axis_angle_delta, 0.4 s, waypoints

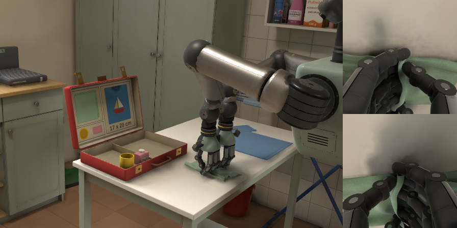R 482 -116 18, -1 4 -100, -100 9 1, 8, tips 0 -14 144, 23 -2 143, 0 12 147, -23 0 146. L 492 -22 18, -2 -3 -100, 100 -8 -2, 1, tips 0 12 144, 23 5 144, 0 -7 146, -23 -2 146. Base. Camera -255 1223 662, 58 -77 -28, -79 -61 6

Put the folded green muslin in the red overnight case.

right position: 0.0 -0.1 -0.1; rotation: -0.69 0.55 -0.47 0.2; gripper: 0.0; thumb: 0.0 1.1 -0.4; index: 0.0 0.0 0.0; middle: 0.0 -0.9 -0.3; ring: 0.0 -0.5 -0.3
left position: 0.1 0.1 0.1; rotation: -0.83 -0.54 -0.13 0.4; gripper: 0.0; thumb: 0.0 -1.0 -0.4; index: 0.0 0.1 -0.1; middle: 0.0 0.8 -0.3; ring: 0.0 0.3 -0.2
base: 0.0 0.0 0.0
